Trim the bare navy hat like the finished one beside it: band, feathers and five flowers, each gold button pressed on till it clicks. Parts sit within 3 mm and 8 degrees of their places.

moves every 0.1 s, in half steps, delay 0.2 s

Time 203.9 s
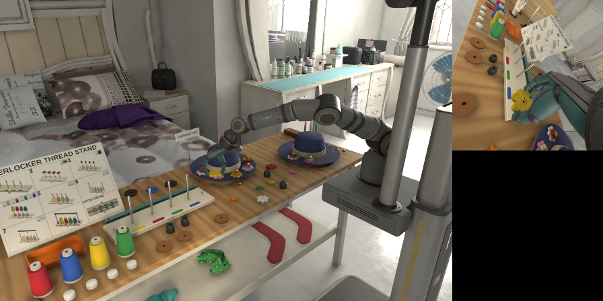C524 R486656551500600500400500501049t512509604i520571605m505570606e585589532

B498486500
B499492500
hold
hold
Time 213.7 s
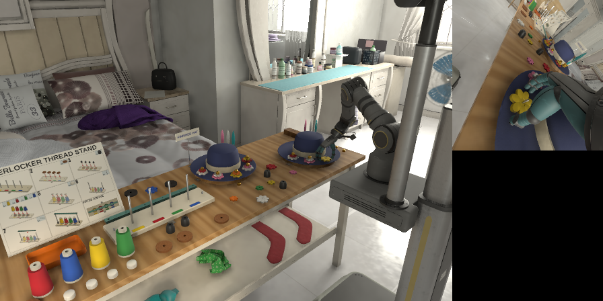C524 R621687643500600500403500476061t513502604i520576605m505577605e629589597

R500460500
R500458500e508474486
R502468501
hold
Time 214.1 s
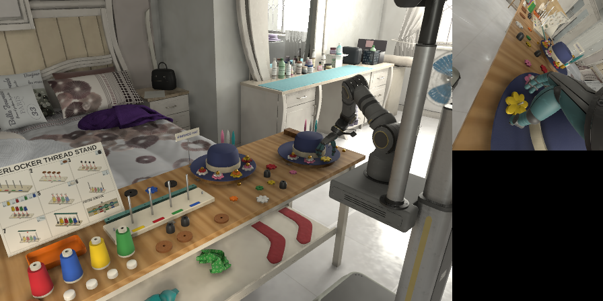C524 R621681643500600500403500476061t513503604i520576605m505576605e629585595

hold
hold
hold
R482488490t500505500i500495500m500495500
R463478476500498500500
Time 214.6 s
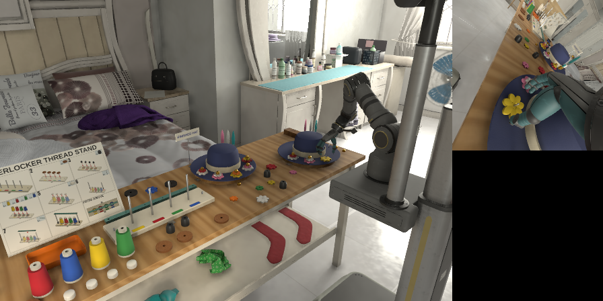C524 R621679643500600500403500476061t513503604i520576605m505576605e630584594

R433474457500496500500t500502500i499500500m500498500
R409476441500492500500t500505500i500498500m500498500
R390484429500490500500t500502500
R379490422500490500500t500504500m500498500
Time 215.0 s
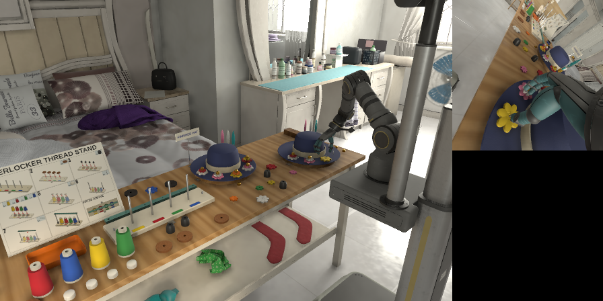C524 R614676638500600500403500475053t513507604i520573605m505573605e627579589

R375496417500490500500t499500500
R373498416500490500500t500499500
R371500415500490500500
R373500416500490500500t500499500
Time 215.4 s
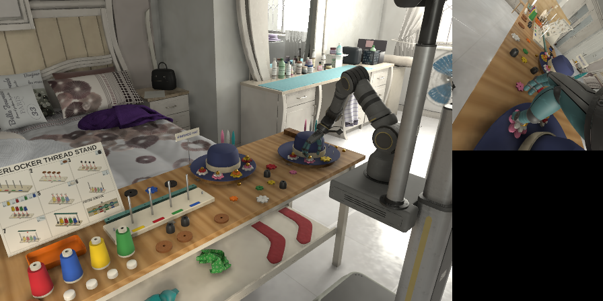C524 R595675626500600500405500469049t513509604i520571605m505571605e621574581

R373500416500490500500
R373500416500490500500
R373500416500490500500
R371500415499490502500
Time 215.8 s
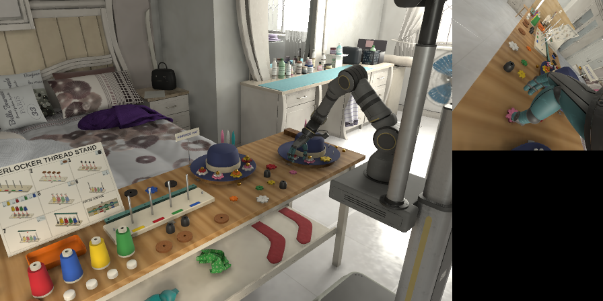C524 R575675613500600500407501464050t513508604i520571605m505571605e616572573

R373500416499490502500
R373500416499490502500
R373500416500492500500
R373500416500492500500
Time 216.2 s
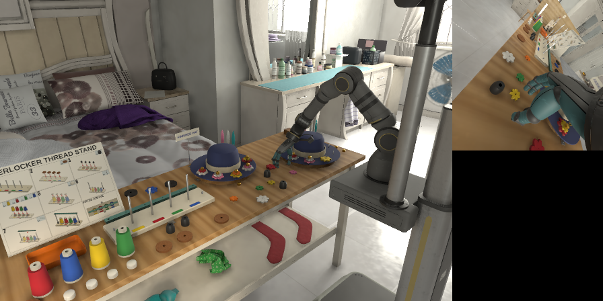C524 R555675600500600500409500459050t513508604i520571605m505571605e610573568

R373500416500490500500
R373500416499490502500
R373500416499490502500
R372498418499490502500
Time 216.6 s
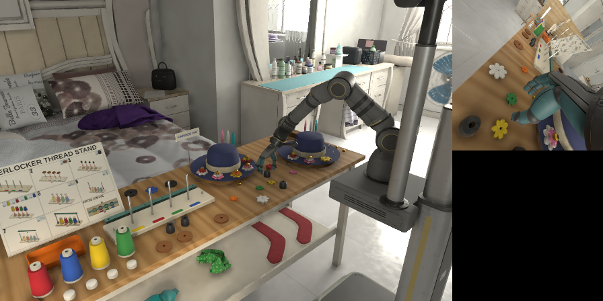C524 R536676587501600500411501455050t513508604i520571605m505571605e603578563

R372500418500490500500
R374502418500490500500
R385518424499492502500
R401534435499492502500
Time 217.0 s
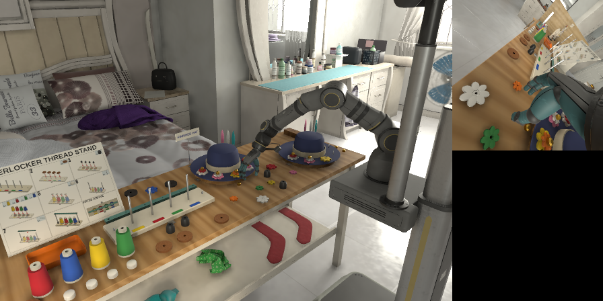C524 R516676574501600500413501450050t513508604i520571605m505571605e594587557

R432546455
R460550473
R484538489
hold
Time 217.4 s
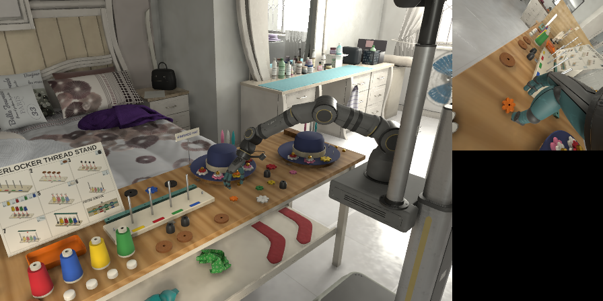C524 R503682565501600500415501447050t513508604i520571605m505571605e587599555

hold
hold
hold
hold
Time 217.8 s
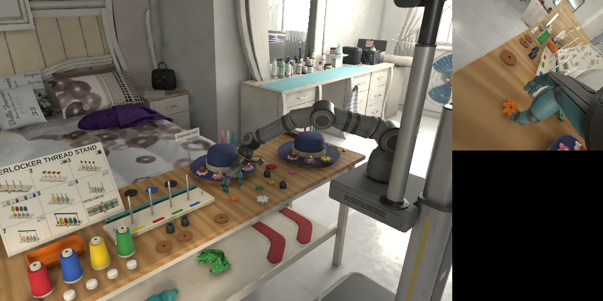C524 R502684564500600500415500447050t513508604i520571605m505571605e587601555

hold
hold
R501498502
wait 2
R503512503
R503528503
R506546502
R504552501
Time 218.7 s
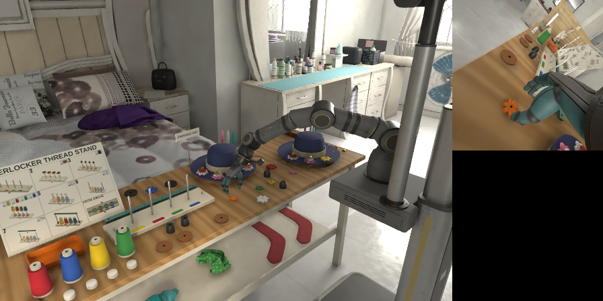C524 R502686565500600500415500447050t513508604i520571605m505571605e586602555

R503548503
R501538502
hold
hold
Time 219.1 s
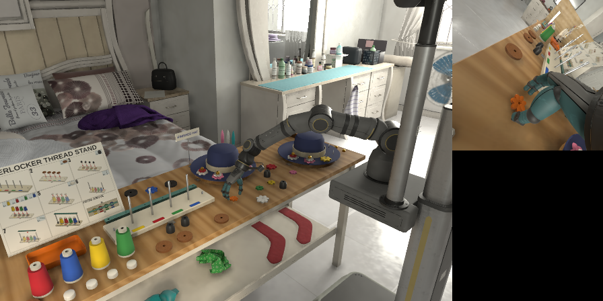C524 R502694565500600500415500447050t513508604i520571605m505571605e585607556

R502504501
R502500501
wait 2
Rt500506500i500494500m500495500
Rt500511500i500489500m500489500
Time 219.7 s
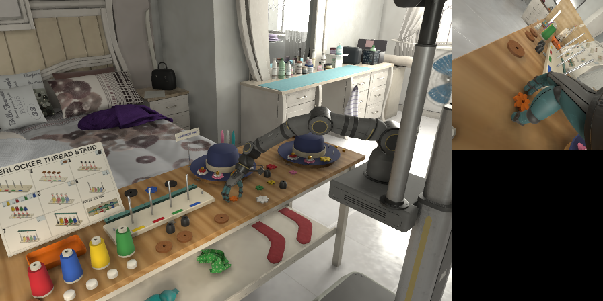C524 R502695565500600500415500447050t513508604i520571605m505571605e585608556

Rt500512500i500488500m500488500
Rt500511500i500489500m500488500
Rt500502500i500499500m500500499
Rt500508498i499498499m500499499
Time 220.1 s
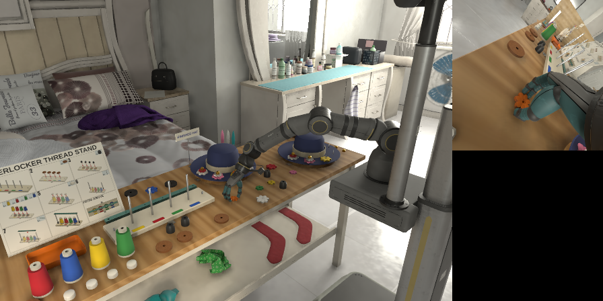C524 R502695565500600500415500447032t513516605i520560606m505561606e585608556

Rt501513496i499496498m500497498
Rt501513497
Rt501509498i499494499m500494499
hold
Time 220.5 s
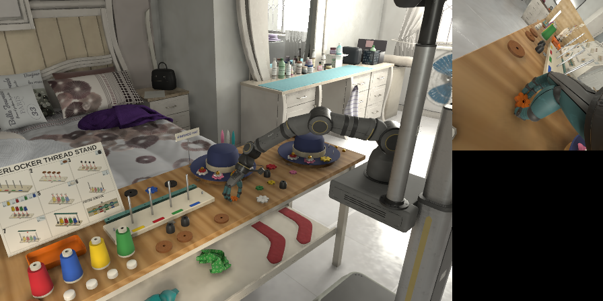C524 R502695565500600500415500447030t513518604i520561605m505562605e585608556

hold
R503476503
R508454507502500501500
R531430522502502501500
R559424539502504501500
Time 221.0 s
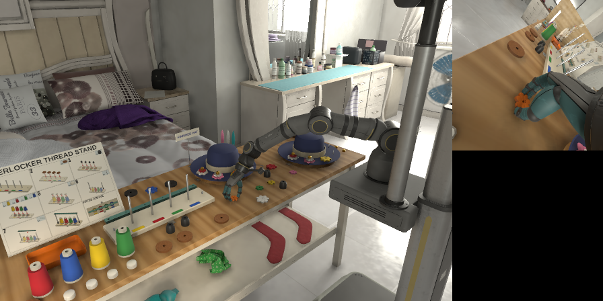C524 R503693565500600500415500447031t513517604i520560605m505561605e586606556

R591436559500506500500e549396525
R614454574500508500500
R626468580498508499500t500512498i499494499m500494498
R632476583498508499500t500513498i499493499
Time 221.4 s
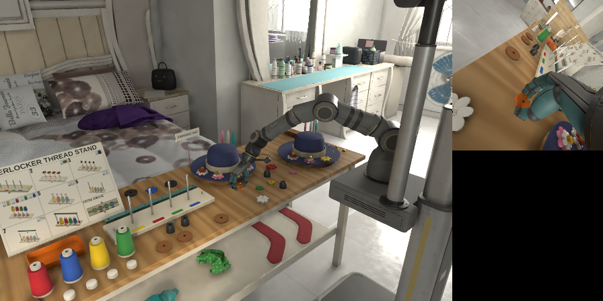C524 R516682574500600501413500450031t513517604i520560605m505561605e592591558

R634478584498508499500m500493498
R633480586501510498500t501514497
R635482586501510498500
R632482588501510498500
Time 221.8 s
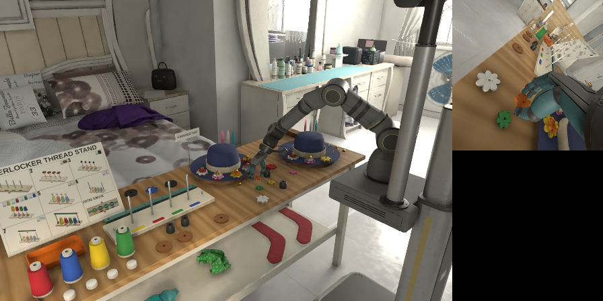C524 R533679585499600500412500453030t513517604i520560605m505561605e601580564

R632482588500510500500
R632480588498510499500
R633480586498510499500
R633480586498508499500t501511498i500494499m500494499
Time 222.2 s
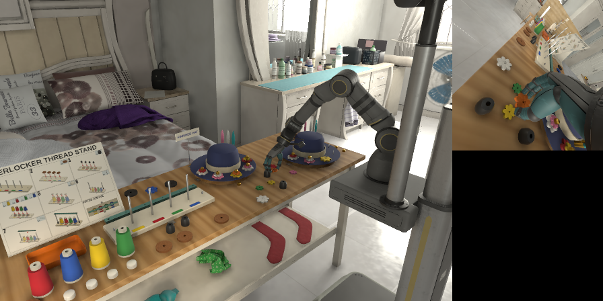C524 R554677599499600501409500459030t513518604i520560605m505561605e610574568

R633482586501508498500t501513497m500494498
R633482586501508498500t501511498
R631480585501510498500t501509498i499495499m500495498
R631480585500510500500
